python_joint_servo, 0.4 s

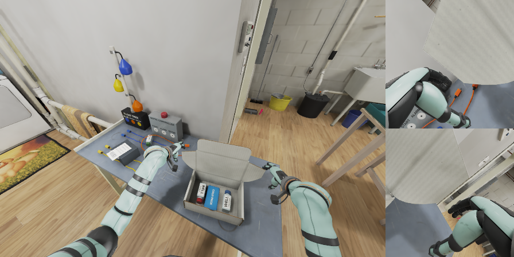R joints 4 13 6 121 39 -77 19, 470 -283 115, 32 1 -95, 94 9 32, 68, tips 13 -1 105, 17 79 106, 3 79 105. L joints 24 13 -12 99 35 -67 20, 566 133 112, 32 -11 -94, -88 32 -34, 68, tips 12 1 105, 18 -79 106, 4 -80 105. Torso joints 286. Base. Camera 124 10 646, 78 9 -62, 11 -99 -1
right.servo_j([0.073, 0.230, 0.112, 2.114, 0.675, -1.350, 0.330])
right.gripper.move(0.068)
right.move_thumb(0.013, -0.001, 0.105)
right.move_index(0.017, 0.079, 0.106)
right.move_middle(0.003, 0.079, 0.105)
left.servo_j([0.427, 0.226, -0.204, 1.727, 0.604, -1.171, 0.357])
left.gripper.move(0.068)
left.move_thumb(0.012, 0.001, 0.105)
left.move_index(0.018, -0.079, 0.106)
left.move_middle(0.004, -0.080, 0.105)
torso.move(0.286)
base.move(0.000, 0.000, 0.000)

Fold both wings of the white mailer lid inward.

right.servo_j([0.124, 0.217, 0.080, 2.043, 0.540, -1.288, 0.421])
right.move_index(0.017, 0.080, 0.106)
right.move_middle(0.003, 0.080, 0.105)
left.servo_j([0.426, 0.226, -0.204, 1.730, 0.604, -1.173, 0.358])
